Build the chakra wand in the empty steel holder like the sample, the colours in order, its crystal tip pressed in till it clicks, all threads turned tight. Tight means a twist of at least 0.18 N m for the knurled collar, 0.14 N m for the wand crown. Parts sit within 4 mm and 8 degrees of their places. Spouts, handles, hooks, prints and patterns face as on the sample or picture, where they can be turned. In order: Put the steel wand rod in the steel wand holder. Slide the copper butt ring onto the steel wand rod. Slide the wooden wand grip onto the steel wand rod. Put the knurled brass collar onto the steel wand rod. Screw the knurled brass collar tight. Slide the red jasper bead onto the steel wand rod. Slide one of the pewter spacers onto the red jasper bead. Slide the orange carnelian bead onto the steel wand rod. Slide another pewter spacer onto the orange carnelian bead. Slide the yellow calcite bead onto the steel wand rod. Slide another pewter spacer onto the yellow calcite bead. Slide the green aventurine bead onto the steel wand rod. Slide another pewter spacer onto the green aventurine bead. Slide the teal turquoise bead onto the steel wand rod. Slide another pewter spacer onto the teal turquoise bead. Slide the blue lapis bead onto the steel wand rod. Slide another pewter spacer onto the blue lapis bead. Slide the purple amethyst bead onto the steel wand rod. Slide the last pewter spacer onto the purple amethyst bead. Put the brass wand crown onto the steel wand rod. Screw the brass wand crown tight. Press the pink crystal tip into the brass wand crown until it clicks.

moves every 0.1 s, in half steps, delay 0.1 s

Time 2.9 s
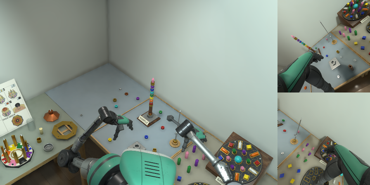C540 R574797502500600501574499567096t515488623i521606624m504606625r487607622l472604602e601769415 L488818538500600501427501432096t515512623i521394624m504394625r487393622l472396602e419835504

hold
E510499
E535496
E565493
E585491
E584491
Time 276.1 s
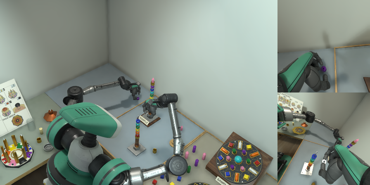C540 R517802556481597488447500585003t518534606i519560607m507544567r490541560l479540554e553804478 L510868672529595490469500405020t516478606i517428608m506457574r490460566l478461560e415818610

R456500505499486501500 L501516504500496500500
R476506504500492500500
R490508504 L499500499
R496504501501498501500 L501500499
hold
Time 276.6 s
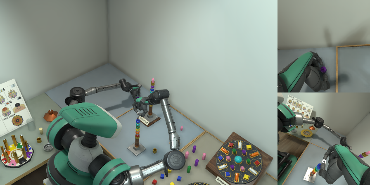C540 R508802558482597485439501579003t518534606i519560607m507544567r490541560l479540554e551805482 L510871673530595491471500404020t516478606i517428608m506457574r490460566l478461560e416819610

R500500500
hold
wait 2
R501500501 L499502501
R503502503 L497504503
R503506503 L499506504
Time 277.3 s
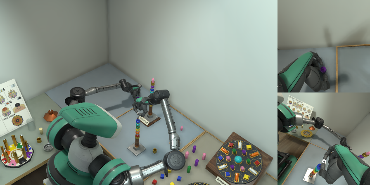C540 R509803558481597485439500579003t518534606i519560607m507544567r490541560l479540554e551805482 L510872674530595491471500404020t516478606i517428608m506457574r490460566l478461560e416819610

R501508501 L499508504
R501508499 L499508504
R500508497 L499508504t500499500i500501500
R499508499 L499506504
R500508500 L499506504t500497499i500504499m500500498r500500498l500500498
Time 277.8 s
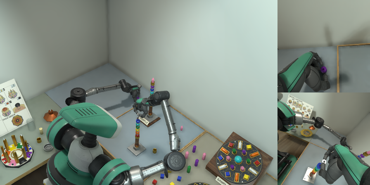C540 R509805558481597486439500579003t518534606i519560607m507544567r490541560l479540554e552806481 L510874675529595491471500404019t517477606i517429608m506457574r490460566l478461560e417820610

L499508504t500497500i500502500m500499500r500500501l501500500
R499502499 L499508501t500498499i500502499m500500499r500500499
R499500499 L500508500t500501500i500500501m500500501r500500501
L500508500t500501500i500501500
L500506500t500499500i500503499m500500499r500500498l500500498
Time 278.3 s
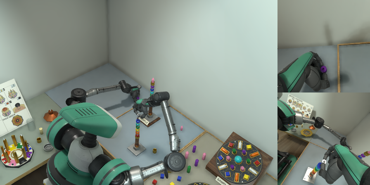C540 R509806558481597486439500579003t518534606i519560607m507544567r490541560l479540554e552807481 L510876675530595491471500404017t517476606i517431608m506456574r490460566l479461559e417821610

Lt500499501i500499500m500500501r500500501l499500500
Li500499500r500500501l500500501
Lm500500501l500500501
L499500499t501499500i500501500
R500504500 Lt501495500i500505500
R500510500499500501500
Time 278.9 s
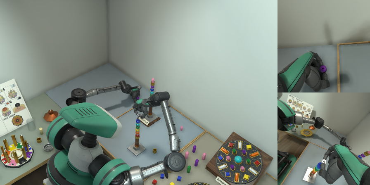C540 R509806558481597486439500579003t518534606i519560607m507544567r490541560l479540554e552807481 L510877675530595491471500404014t517473607i517433608m506456574r490460566l478461560e417821610

R499520499497500503500 L500498500i501505500
R499530499496500504500 Li501505500
R500532500496500504500 Lt500503500i500501500
R500526500 Lt500500498i500502498m500500498r500500498l500500499
R500516500499500501500 Lm500500497r500500497l501500497
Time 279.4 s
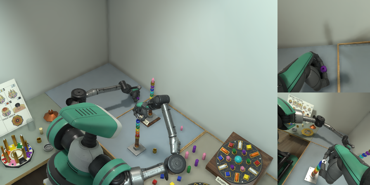C540 R509813558478596483439500579003t518534606i519560607m507544567r490541560l479540554e553811480 L510877676530595491471500404010t517472607i518437608m506456574r490460566l478461559e417821610

R499508499t499502499i500497499 Lt500497499i500503499m500500497
Rt500501500i500499500 Lm500500497r500500497
Rt500499500i500501500 Lm500500497r500500497l500500498
Lt500498499i500504499m500500497l500500498
Rt500498500i500502500 Lt500498499m500500497r500499497l500499498
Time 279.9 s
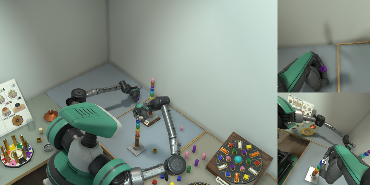C540 R509814558478596482439500579005t518533606i518561608m507544567r490541560l479540554e553812480 L510876675530595491471500404008t517470606i518438608m506456569r490460561l479461555e417821610

Rt500497500i500503500 Li501504499
Rt499494500i499506500m500500503r500500502l500500502 Ll500499499
Rm500499505r500498503l500500503
Ri499504500m500500505r500498503
Rm500500504r500499503
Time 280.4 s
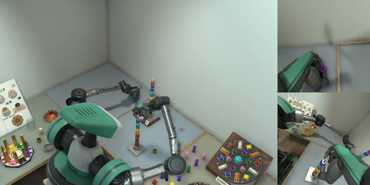C540 R509814558478596482439501579013t517527606i517567608m507544571r490540562l478540556e553812480 L510877675530595491471500404008t518470606i518438608m506456567r490459560l478460554e417821610

Rm500500503l500500502
Rr500500502 L500496500
Rt500498501i500501500r500500502 L499492499
R506500503t499495501i499505500l500499501 L499482496501504499500
R510500507t499495500r500501501 L497468489501508499500
R520504514 L500450472500514500500
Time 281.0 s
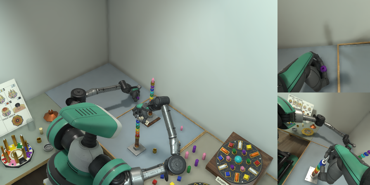C540 R510814558478596482439500579018t517524607i517570608m507544574r490540566l478540559e553812480 L509874675530595491470501405008t518470606i518438608m506456567r490459559l478459554e415820610

R531510519l501499501 L498432453500522500500e465470505
R541526521 L497424438500530500500
R548544519 L494422429500534500500
R547564512500502500500e504526487 L495428425499536501500
R542578502501502499500e508532472 L496432426499538501500
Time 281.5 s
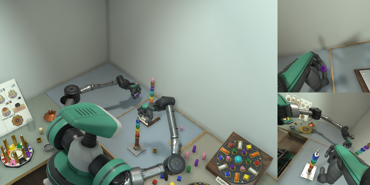C540 R519821563478596482439500579022t516521606i517573608m507544574r490540566l479539560e553816481 L509857661527595485449501414008t518470606i518438608m506456567r490459559l478460554e405814610

R537586488504504496500e511538457 L496438429499540501500
R534588480504504496500e511542452 L496440432499540499500
R532586473506506494500 L498442434499538499500
R532584467504506493500 L497446435499538501500
R532582464504506493500 L497448438499540501500
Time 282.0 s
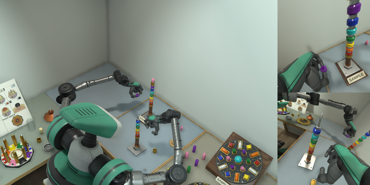C540 R529844559480597486442500582022t516521606i517573608m507544574r490540566l479539560e555826468 L508842642520595477423501436008t518470606i518438608m506456567r490459559l478459554e400811610

R531584466504504496500 L497450438499540499500
R525580471503504497500 L498452439499538499500
R518574479501504496500e497520463 L498452439500538500500
R511562486e497514475 L499454438499538501500
R508550491e496512484 L498454439499538501500
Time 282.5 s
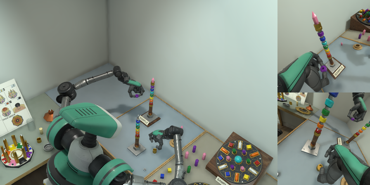C540 R536865552484598489445500584022t516521606i517573608m507544574r490540566l479539560e554833457 L507829626510595472406501467008t518470606i518438608m506456567r490459559l478460554e402808610

R504532496 L498454436499538499500
R501516499 L498456436499538499500
R499508499 L498458434500536500500
L499458432499536501500e527484498
L499460429499538501500e528480497
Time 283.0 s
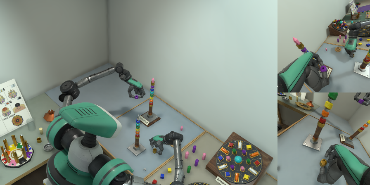C540 R536871552484598489445501584022t516521606i517573608m507544574r490540566l479539560e554835456 L506818609500595470400500500008t518470606i518438608m506456567r490459559l478459554e407805610

L501462428500538500500
L501460425500538500500
L499462421499538501500
L499462415497538500500
L502464409499536499500t500499500i500505498m500499499r500499499
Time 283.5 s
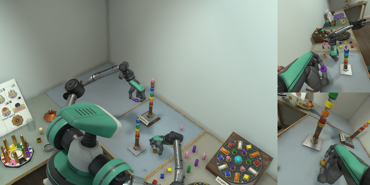C540 R536871552484598489445501584022t516521606i517573608m507544574r490540566l479539560e554834456 L506808589489595472406499534008t518470606i518438608m506456567r490459559l478459554e417801608

L502466404500536500500e542480488
L502470398500534500500e544480487
L506478405499530501500e542486485
L508490421499522501500e538490487
L508498443499514499500
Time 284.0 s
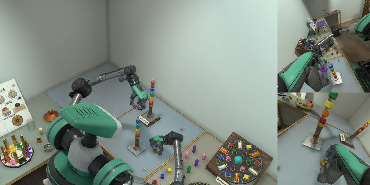C540 R536871552484598489445501584022t516521606i517573608m507544574r490540566l479539560e554834456 L507801565481595476420499560008t518470607i518438608m506455566r490458559l478460554e428797605

L505508466499508499500
L504506484
L503506494500502500500
hold
hold
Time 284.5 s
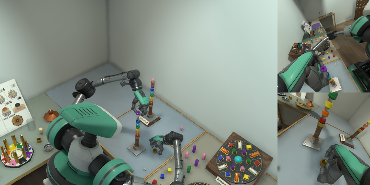C540 R536871552484598489445501584022t516521606i517573608m507544574r490540566l479539560e554835456 L508802558480595477424500565008t518470607i518438608m506455566r490458559l478460554e430797604

hold
L500500500
L501502501
L504506501
L503508503
L500510500
L499510499
